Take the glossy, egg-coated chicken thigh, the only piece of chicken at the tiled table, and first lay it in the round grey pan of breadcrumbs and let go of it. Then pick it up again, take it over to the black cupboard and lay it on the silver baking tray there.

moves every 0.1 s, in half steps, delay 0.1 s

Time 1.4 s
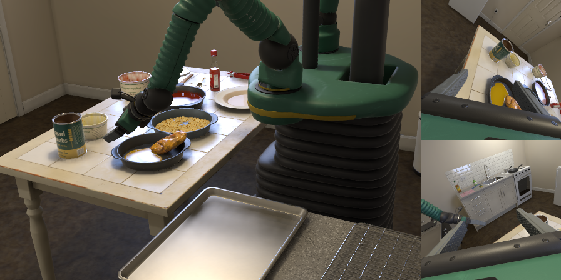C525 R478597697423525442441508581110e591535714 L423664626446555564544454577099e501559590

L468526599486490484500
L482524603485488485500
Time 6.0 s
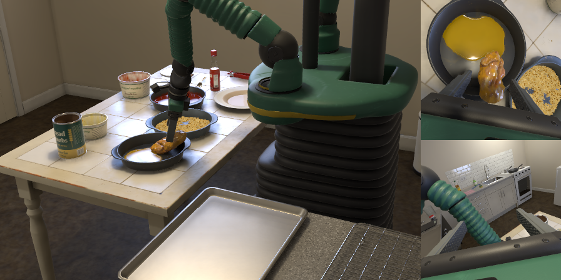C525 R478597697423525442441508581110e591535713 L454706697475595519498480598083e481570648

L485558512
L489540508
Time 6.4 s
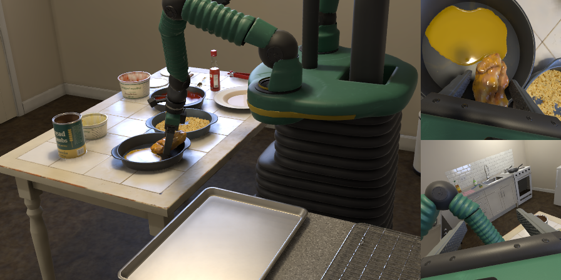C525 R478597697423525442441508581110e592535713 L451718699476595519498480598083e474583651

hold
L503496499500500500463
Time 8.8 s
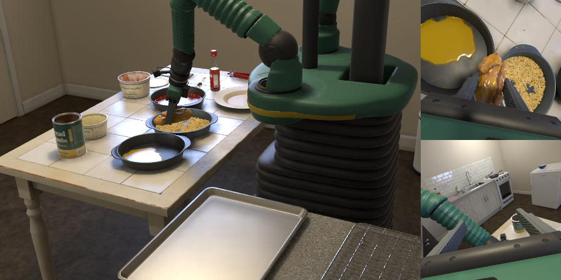C525 R479597721412525459460508591110e593535713 L455699717474594520518485597051e484570657

R518498616500532500500 L516494567494534511500
R522498613500532500500 L516494567494534511500
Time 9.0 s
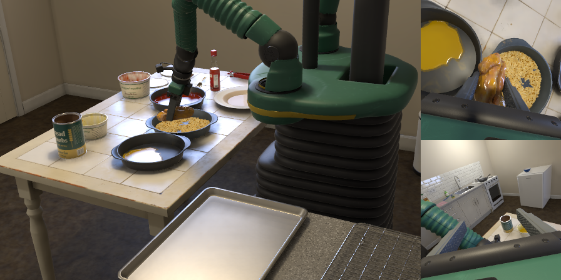C525 R481597733408525470471508595110e594535713 L456698724473594521531488594051e485573661

R525496611502532501500 L519496567493534510500
R525496603502530501500 L517498566494534511500
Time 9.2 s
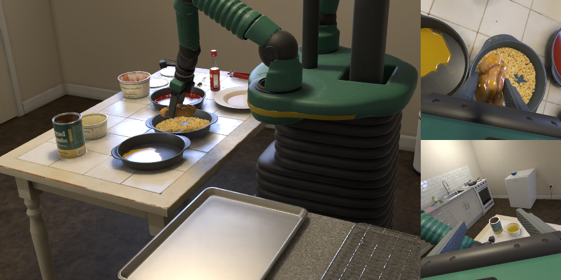C525 R483597746405524480482508598110e594535713 L458698731472594522543492590051e485575664

R522498582500524500500 L516508565495534509500
R518498557500518500500 L514524559495532509500
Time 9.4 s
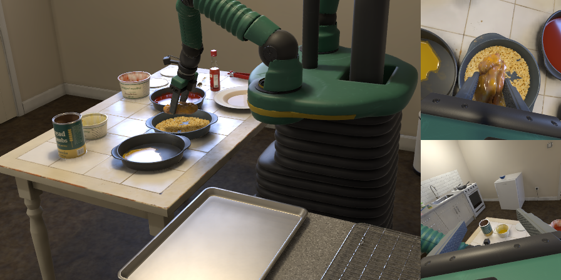C525 R486597756403524490492508599110e593535713 L460699739472593523554496584051e486578668

R510496528 L510548541497522505500
R503496506 L505566521500512504500
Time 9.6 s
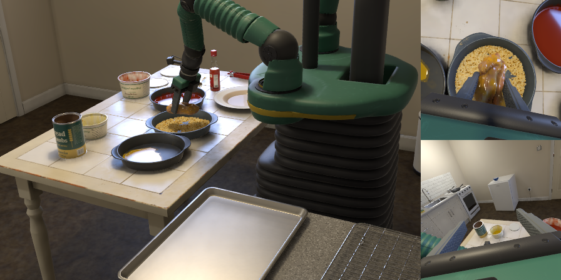C525 R487597762403524496497508600110e593535714 L461703745472593524563499577051e486583672

L502566505
L501556498
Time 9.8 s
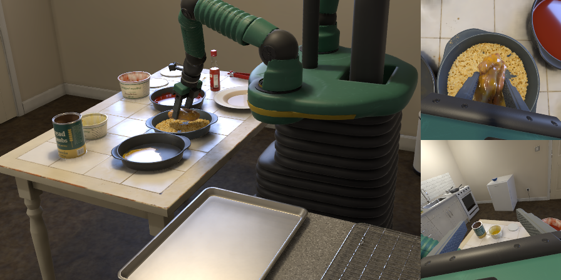C525 R487597763403524496498508600110e593535714 L461711747472593524566501575051e486589675

L500540496
L502528496500500500540
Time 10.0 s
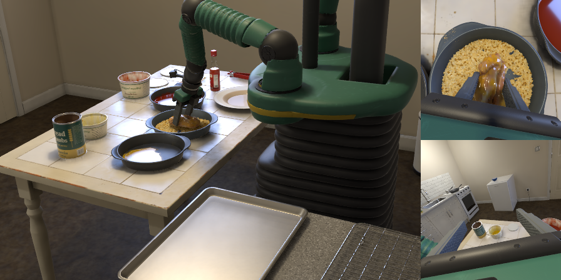C525 R487597762403524496498508600110e593535714 L461717747472593524566500575051e486594678

L502512496500500500540
L500502496500500500532
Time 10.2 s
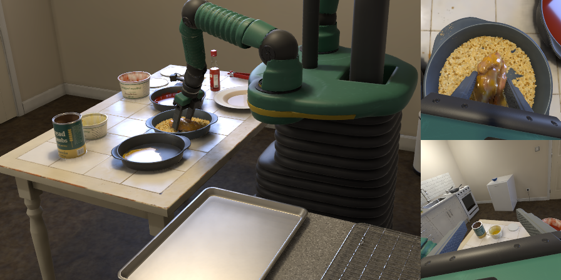C525 R487597762403524496498508600110e593535714 L462720747472593524566500575066e486597679

L499496497
hold
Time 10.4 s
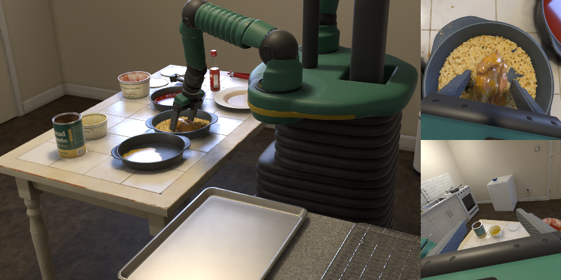C525 R487597762403524496498508600110e593535714 L461720747472593524566500575091e486597679

hold
hold
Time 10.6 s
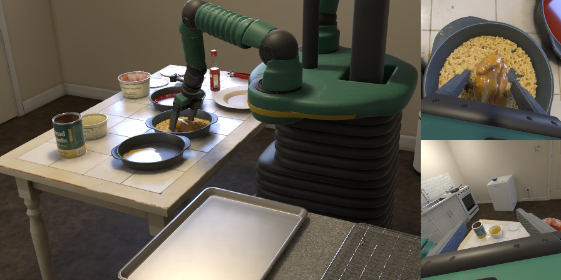C525 R487597762403524496498508600110e593535714 L461720747472593524566500575091e486597679

hold
hold
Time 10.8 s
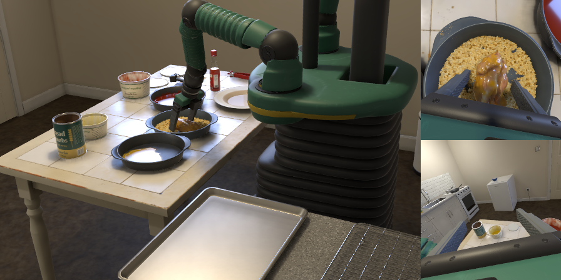C525 R487597762403524496498508600110e593535714 L461720747472593524566500575091e486597679

R502496496
R503494495 L502496496
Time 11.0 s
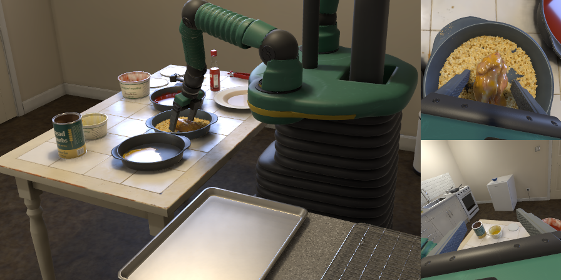C525 R487597762403524496498508600110e593535714 L461720747472593524566500575091e486597679

R501494494
R501494494
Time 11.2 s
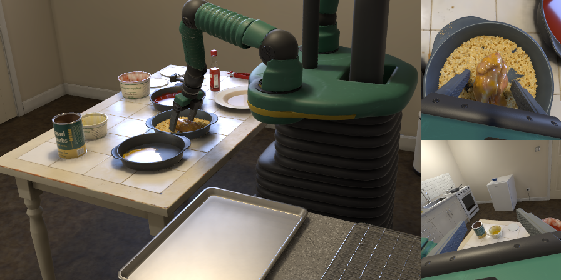C525 R487596762403524496498508600110e593535714 L461719747472593524566500575091e486597679

hold
hold
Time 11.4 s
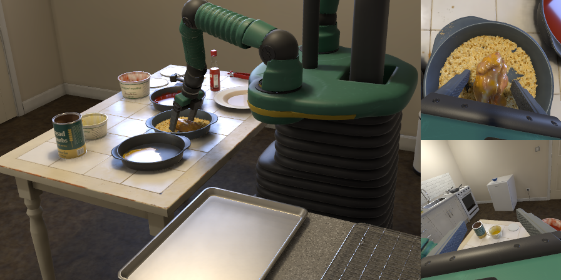C525 R487596762403524496498508600110e593535713 L461719747472593524566500575091e486597679

L506478492
L512458486
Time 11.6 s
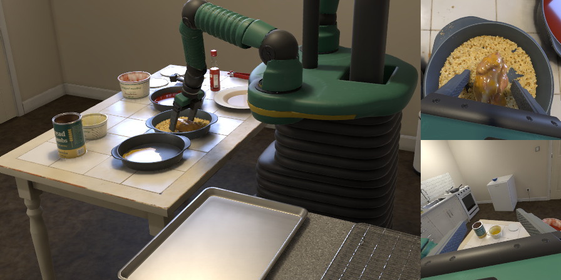C525 R487596762403524496498508600110e593535713 L462719747472593524566500575091e486597679

L518444483
L521440482
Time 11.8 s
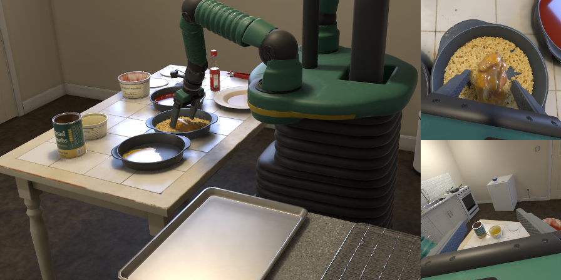C525 R487596762403524496498508600110e593535713 L463714745472593525566500575091e486593677

L517448484
L511462488
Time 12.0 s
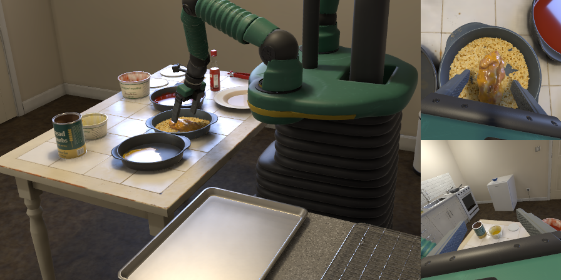C525 R487596762403524496498508600110e593535713 L465708743471593525566500575091e487587676

L506480492
hold
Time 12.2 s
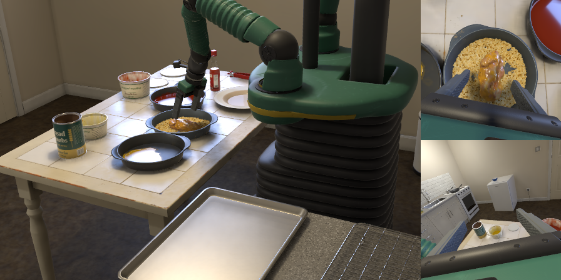C525 R487596762403524496498508600110e593535713 L466705743472593525566500575091e487583674

hold
hold
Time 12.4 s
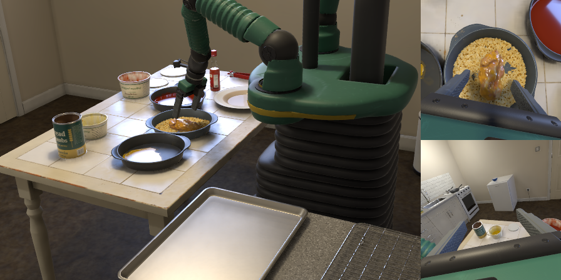C525 R487596762403524496498508600110e593535713 L466705742472593524566500575091e488583674

L504514502500494500500
L504534505501488498500
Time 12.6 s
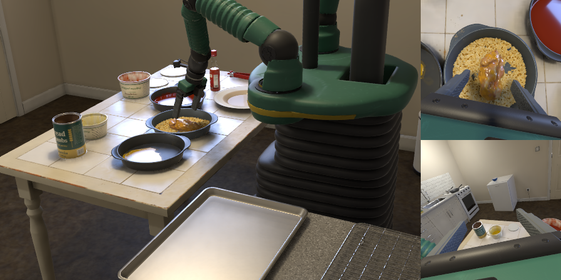C525 R487596762403524496498508600110e593535713 L466705743472593524566500575091e487583674

L496552507501490498500
L485560510502494501500
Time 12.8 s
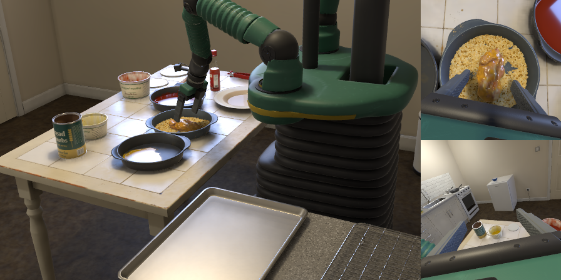C525 R487596762403524496498508600110e593535713 L466710743471593523562500578091e488586676

L485554512
L489538508
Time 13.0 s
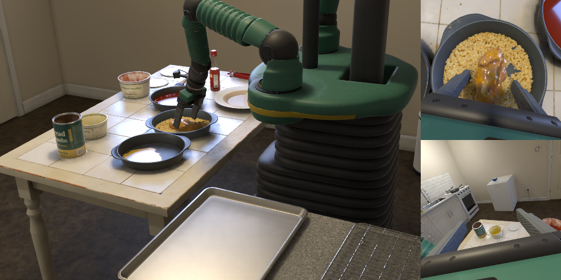C525 R487596762403524496498508600110e593535713 L465717745471593523561500579091e487592678

L494518503
hold
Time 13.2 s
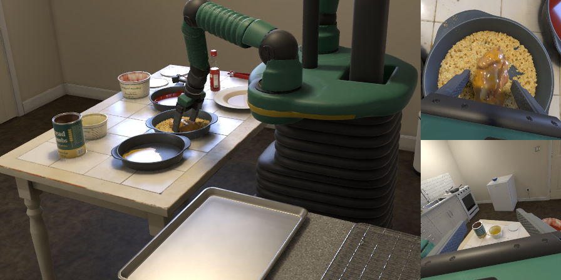C525 R487596762403524496498508600110e593535713 L463721746471593523561500580091e487596680

hold
L501496498500500500460
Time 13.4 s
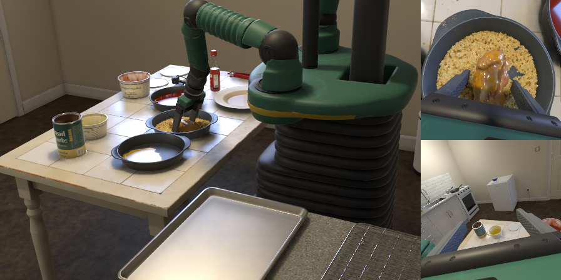C525 R487596762403524496498508600110e593535713 L463721746471593523561500579091e487597680

L501496498500500500460
L501496498500500500465
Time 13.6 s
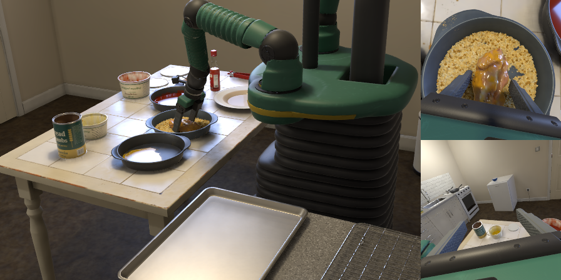C525 R487596762403524496498508600110e593535713 L463721746471593523561500579075e487597680

hold
hold
